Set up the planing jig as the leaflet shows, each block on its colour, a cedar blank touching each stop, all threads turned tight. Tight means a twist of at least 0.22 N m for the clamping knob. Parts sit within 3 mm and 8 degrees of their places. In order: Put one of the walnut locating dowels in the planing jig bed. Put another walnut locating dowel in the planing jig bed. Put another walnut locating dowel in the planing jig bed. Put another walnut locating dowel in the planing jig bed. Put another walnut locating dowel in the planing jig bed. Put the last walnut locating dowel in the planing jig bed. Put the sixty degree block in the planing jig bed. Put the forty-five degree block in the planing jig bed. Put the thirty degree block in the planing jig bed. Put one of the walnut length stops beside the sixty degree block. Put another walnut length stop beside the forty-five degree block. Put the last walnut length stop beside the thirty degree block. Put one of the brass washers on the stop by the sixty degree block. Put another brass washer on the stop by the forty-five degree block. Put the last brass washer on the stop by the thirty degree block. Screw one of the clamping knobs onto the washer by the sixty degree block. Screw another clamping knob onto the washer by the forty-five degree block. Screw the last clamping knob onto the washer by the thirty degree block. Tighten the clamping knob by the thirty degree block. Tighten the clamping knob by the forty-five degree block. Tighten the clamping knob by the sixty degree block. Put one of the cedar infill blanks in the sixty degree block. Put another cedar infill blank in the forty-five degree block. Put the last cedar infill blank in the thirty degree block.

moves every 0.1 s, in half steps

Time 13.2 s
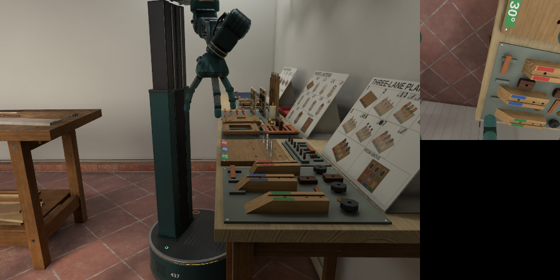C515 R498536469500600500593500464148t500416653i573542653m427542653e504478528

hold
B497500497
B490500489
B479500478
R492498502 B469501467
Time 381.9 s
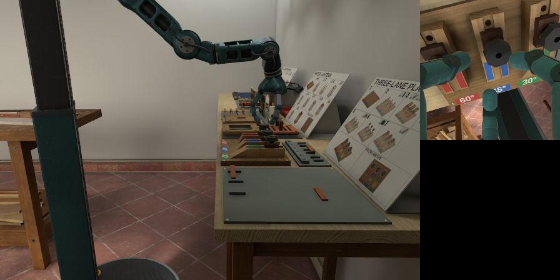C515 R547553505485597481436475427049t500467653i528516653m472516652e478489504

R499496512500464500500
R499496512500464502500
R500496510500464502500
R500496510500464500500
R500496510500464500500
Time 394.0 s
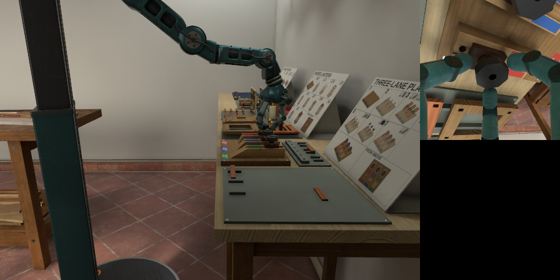C515 R547561521474597502404474510044t500470652i526515652m474515652e482485513

hold
hold
Rt500502500i498499500m502499500
Rt500504500i496498500m504497500
hold
Rt500504500i496498500m504497500
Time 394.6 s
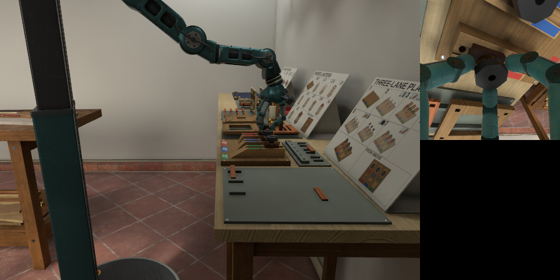C515 R547561521474597502404474509037t500473652i523514652m477513653e482485513

Rt500504500i496498500m504497500
R500500500500508500500t500499500i501500500m504497500
R498500500500548500500t500502500i497498499m503498499
R497500497500588500500t500506498i491495496m509495496
R498500498500606500500t500511496i485491493m513493493
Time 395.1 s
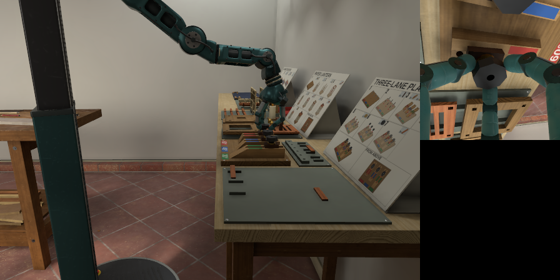C515 R547561521476597511413474541033t500474653i522512652m480512653e482485513

R499500496500610500500t500513494i486492493m514492492
R499500496500610500500t500512495i487492494
R497498497500610500500
R497498497500610500500
R496498499500608502500i488492495
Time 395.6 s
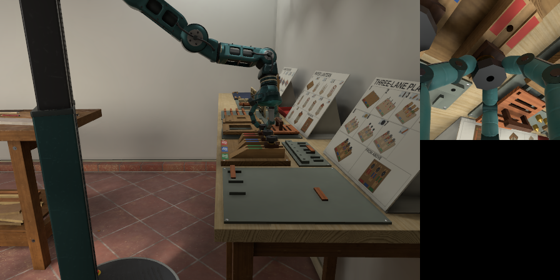C515 R547561521499596527492473596031t500475652i520512651m481511652e483483514

R496498499500608502500
R494498501500610502500
R494498501500610502500
R495498503500610500500
R495498503500610500500
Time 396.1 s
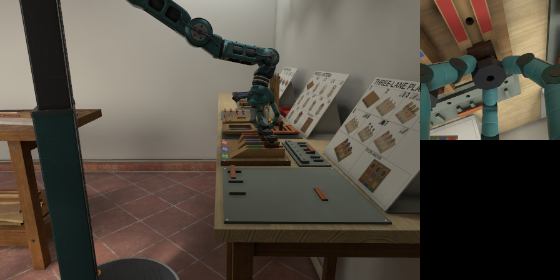C515 R547561520522596514579474555031t500475652i520512652m481511652e486479514

R495498505502608500500
R497498505502608500500i489492494m513491493
R497498505502610500500i488492494m513491493
R499498506502610500500i488492494m513491493
R499498506502608500500i488492494m513491493
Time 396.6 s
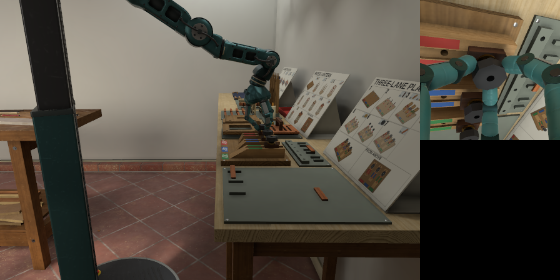C515 R547561520524596488587474459031t500475652i520512652m480511652e487478513

R501498506500608500500i488492494m513491493
R503498507500610498500i488492494m513491493
R503498507500610498500i488492494m513491493
R503498505502610498500i488491494m512491493
R505498505501610496500i488491494m512491493
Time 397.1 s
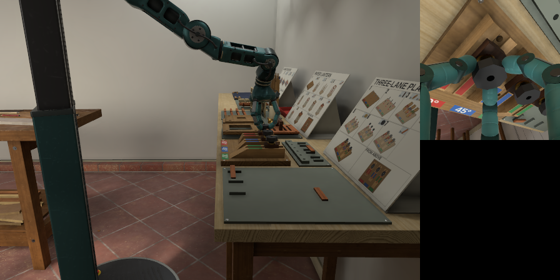C515 R547561520501596474509474404031t500475652i520512652m481511652e485481512

R505498505501610496500i488491494m512490493
R505498503500610498500i489491494m512490493
R506498501500612498500t500512495i488491494m512490494
R506498501498610498500i489491494m512490494
R506498501499602496500i489491495m512490494
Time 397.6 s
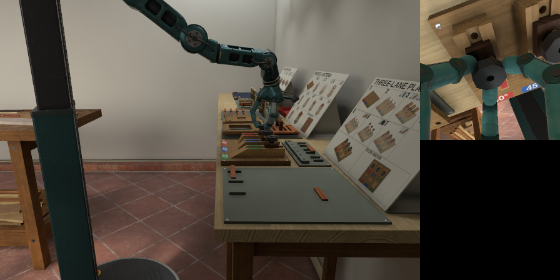C515 R547561520477596485421473445031t500475652i520512651m481511652e483484512

R506498501499562496500i489491495m512490494
R506498501498522498500i489491494m511490493
Ri489491494m511490493
Ri489491494m511490493
Rt500509496i492493496m509492495
Rt500503499i497498499m503497499
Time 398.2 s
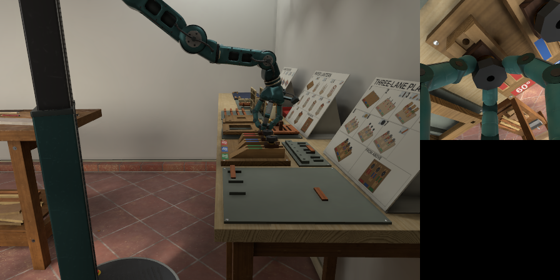C515 R547561521474596492409473469031t500475652i521512651m481511652e482484513

R504496501t500499500i501500500m499500500
Rt500499500
R504498501500490498500t500498500i501501500m499501500
R502498502500452498500t500498500i501501500m498501500
R499500504500412500500t500497500i502501500m498501500
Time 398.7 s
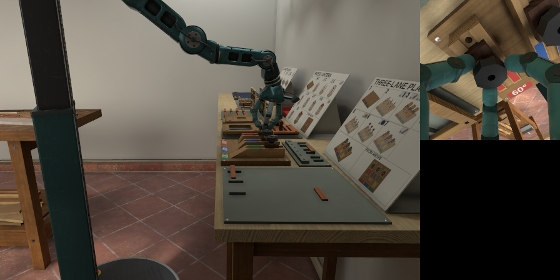C515 R547561521477597488414474455037t500472652i524514652m478512652e482485513

R497500503500394500500t500499500
R498500502500390500500
R498500500500390500500m497502500
R498500500500392500500i501501500
R496500499502392500500t500499500
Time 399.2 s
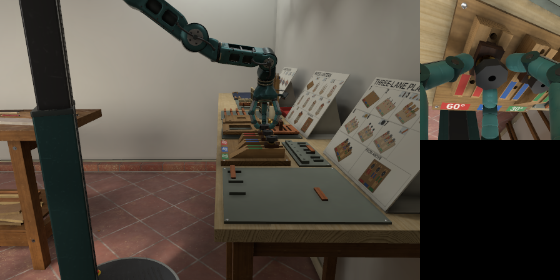C515 R547561521499596473494473404041t500471652i525514652m475514652e484483512

R496500499502390500500
R496498499500390500500
R497498497500390500500
R498500498500390502500
R498500498500392502500
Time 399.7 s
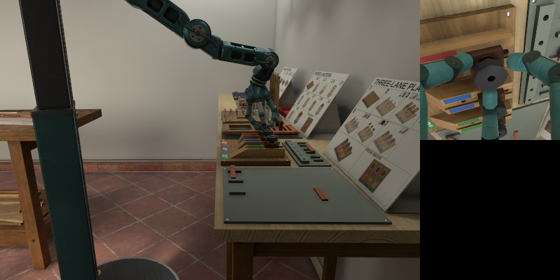C515 R547561521522596486581474447043t500470652i526515652m474515652e486479513

R498498498500392500500
R498500498500390500500
R498500498498390500500
R500498498498390500500
R500500498500392500500
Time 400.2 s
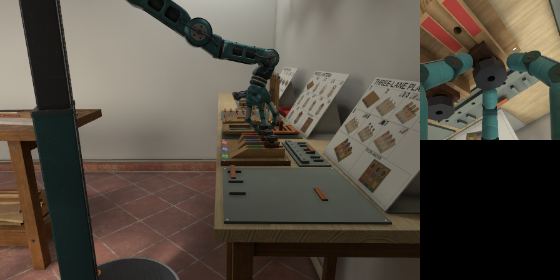C515 R547561520524596512586473544043t500470652i526515652m474515652e486479514

R502500498500392500500
R502502498498392500500
R504500499498390500500
R504500501500390500500
R504500501500390500500
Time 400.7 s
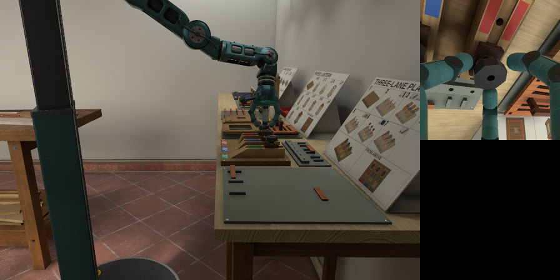C515 R547561520501596527505473596043t500470652i526515652m474515652e485481514

R502500500498392500500
R503500503498392498500
R503500503500390498500
R502500502500390500500
R502500502500392500500
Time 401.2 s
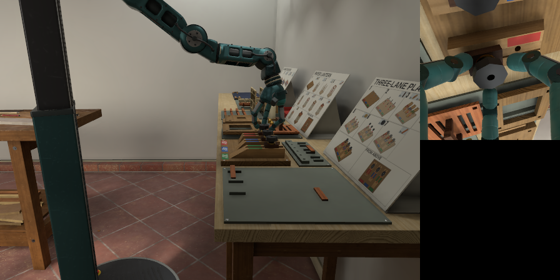C515 R547561521478596514419474553043t500470652i526515652m474515652e482484514

R502500502500400500500
R502500500500438498500
R500500498500478498500
hold
hold
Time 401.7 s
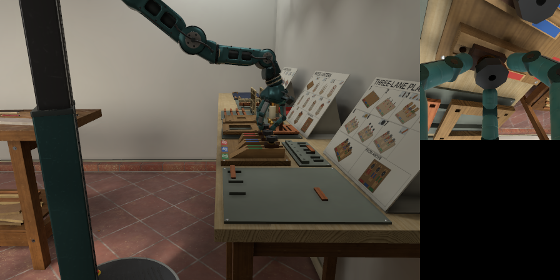C515 R547561521474597502404474508043t500470652i526515652m474515652e482485513

hold
hold
Rt500504500i496498500m504498500
hold
Rt500504500m504498500
Rt500504500i496498500m504498500
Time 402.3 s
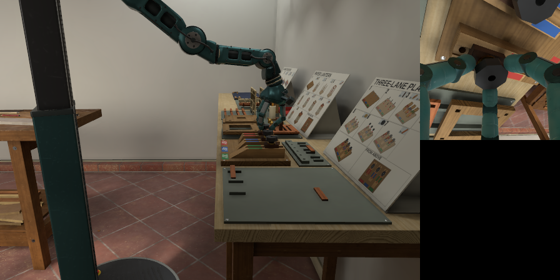C515 R547561520474597502404474509036t500473652i523513652m478513652e481485513

Rt500499500i496498500m504498500
R500500500500508500500i501500500m501499500
R498500500500546500500t500505498i495497497m505497497
R498500498500588500500t500510497i489494495m511494495
R498500498500606500500t500514495i484491492m515491492
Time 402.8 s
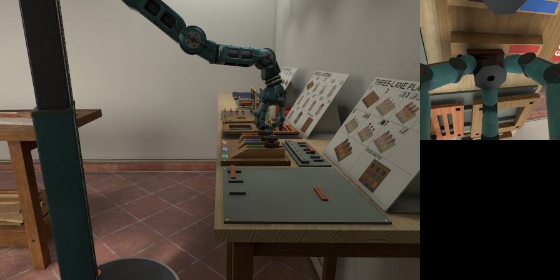C515 R547561520478597514417474550033t500475652i521512652m480512652e482485513

R498500498500610500500i485491493
R498500500500610500500t500511496
R496498499500610500500
R496498501500610502500
R496498501500610502500
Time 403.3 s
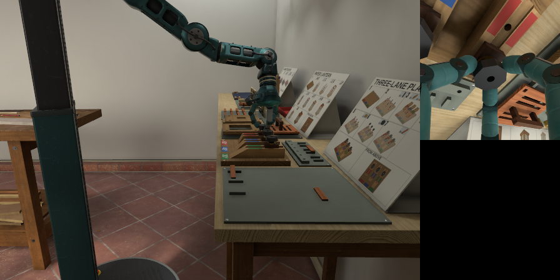C515 R547561520501596526502474596032t500475652i521512652m480512652e484482514

R496498501500610502500
R496498501500608500500
R497498503500608500500
R497498503502610500500
R497498503502610500500
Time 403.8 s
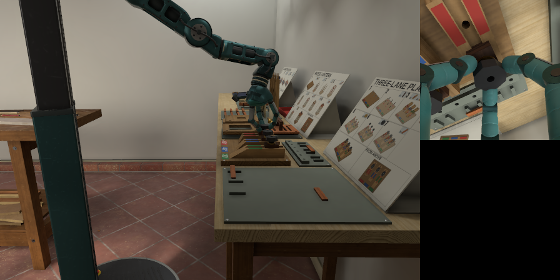C515 R547561520524596513584473546032t500475652i521512652m480512652e486479514

R499498504500608500500
R499498504500608500500
R499498504502610500500
R501500504502610500500t500511495i486493494m515492493
R501500504502610500500
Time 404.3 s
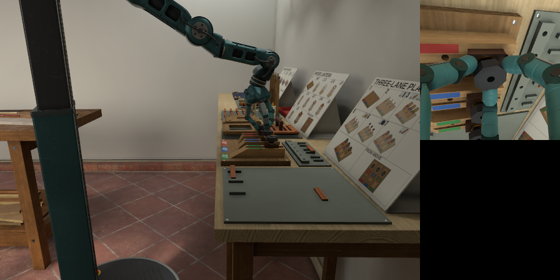C515 R547561521522596486583474450032t500475652i521512652m480512652e487478513

R501498504500610500500
R503498505500610500500t500511496i486493494m515492493
R503500503500608498500i485493494m515492493
R503498503500608498500i485493494m515492493
R503498503500610498500i485493494m515492493
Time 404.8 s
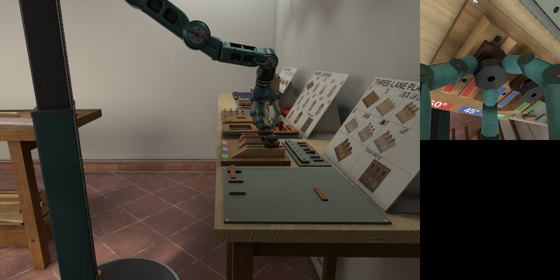C515 R547561521499596473498473404032t500475652i521512652m480512652e485481512

R504500501500610498500i485493493m515493493
R502500500500608498500i485493493m515493493
R502500498500610498500i485493493m515493493
R502500498498610500500i485494493m515493493
R502500498498602500500i485494493m515493493
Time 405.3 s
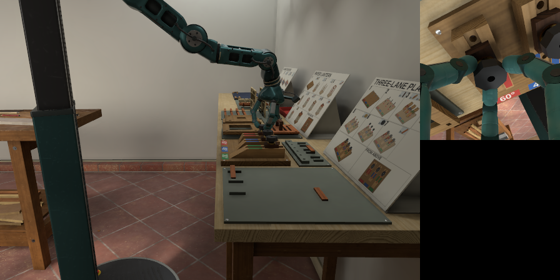C515 R547562520476596488416473453032t500475652i521512652m480512652e483484512

R502498500498562498500i485494493m515493493
R502498502498520498500i485494493m515493493
Ri484494493m515493493
R502498502498500500500i484494493m515493493
Ri484494493m515493493
Ri484494493m515493493
Rt500508496i488496495m512495495
Rt500503499i496498499m504498499
Rt500499500i501500500m499500500
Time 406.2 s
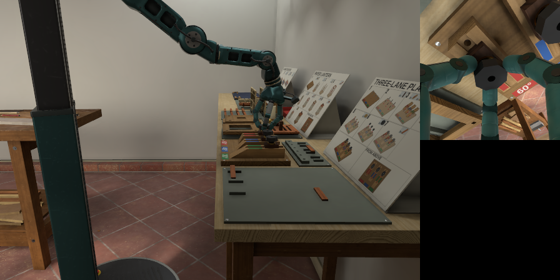C515 R547561521475597492408474469033t500475652i522513652m479512652e482485513

Rt500499500m499501500
R500500502498490500500t500498500i501501500m498501500
R498500502498452500500t500498500i501500500m498501500
R496500501500412502500t500497500i501501499m498501500
R498500502500394502500
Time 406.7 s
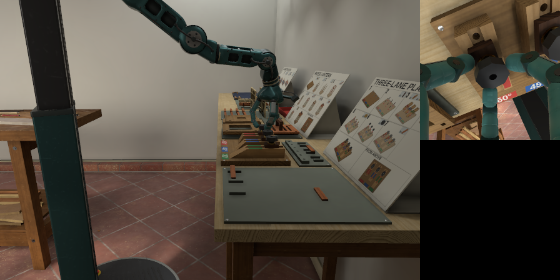C515 R547561521481596481431473432039t500472652i525514652m477513652e482484513

R498500500500390500500t500499500
R498500500500390500500m499501500
R496500499500390500500m498501500
R496500501502390500500t500499500
R496500499502390500500i501500501m498501500
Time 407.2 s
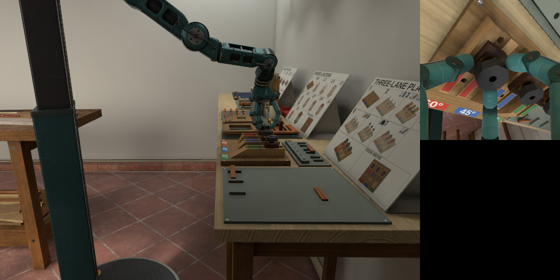C515 R547562521507596475525474407042t500471652i525515652m475514652e484482512

R497498497500392500500
R498498498500392500500
R498500498500390502500
R498500498500390502500
R498500498500392500500
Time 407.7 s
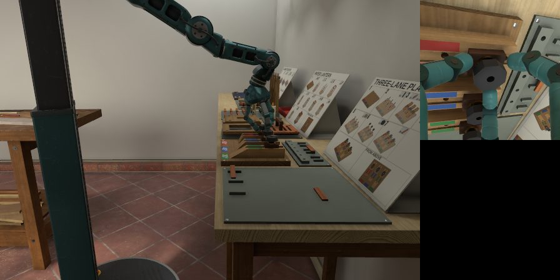C515 R547562521525597494593474475044t500470652i526515653m474515652e487477513

R498498498500392500500
R498498498498390500500
R500498498498390500500
R500500498500390500500
R502500498500392500500
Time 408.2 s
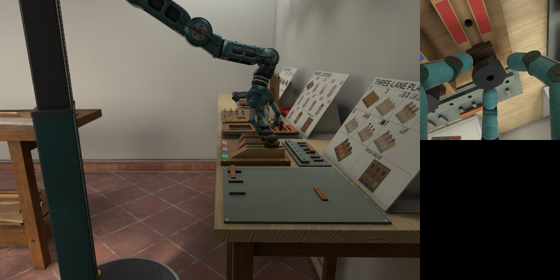C515 R547561520519596519568473568044t500470652i526515653m474515652e487478514

R502502498498392500500
R502500498498390500500
R504500501500390500500
R504500501500392500500
R504500501498392500500
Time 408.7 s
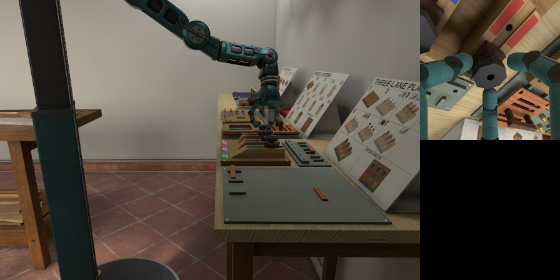C515 R547561520493596526476473593044t500470652i526515653m474515652e485481514

R502502502498390498500
R502500502500390498500
R502500502500392500500
R503500503500392500500
R503500503500398500500
